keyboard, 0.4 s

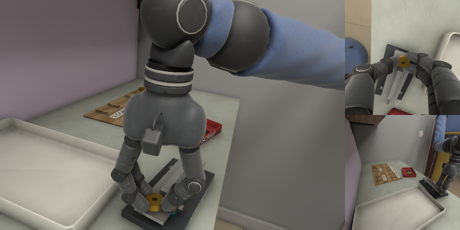R 3 254 266, 0 100 0, -98 0 21, 16, tips 0 -19 177, 15 18 178, -15 20 178. Base. Camera 318, 4 39 92, 99 -11 0

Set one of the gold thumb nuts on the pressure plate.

> a1 s2 e26 x15
